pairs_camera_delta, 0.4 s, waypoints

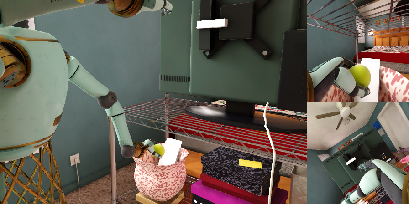R -26 -200 515, -26 -8 96, 96 -12 24, 81, tips 13 -10 103, 18 89 104, 3 90 105. L 24 225 1082, 73 54 43, 15 49 -86, 46, tips 13 -9 105, 18 -69 105, 4 -68 105. Camera 682, 0 -98 -20

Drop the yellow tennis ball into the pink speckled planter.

R: position x=+0 y=+0 z=+0 | L: position x=+0 y=-1 z=+0 rotation rx=+0.2 ry=+0.0 rz=+0.1 grip=+7 thumb thumb_x=+0 thumb_y=+4 thumb_z=+0 index index_x=+0 index_y=-4 index_z=+0 middle middle_x=-1 middle_y=-4 middle_z=+0
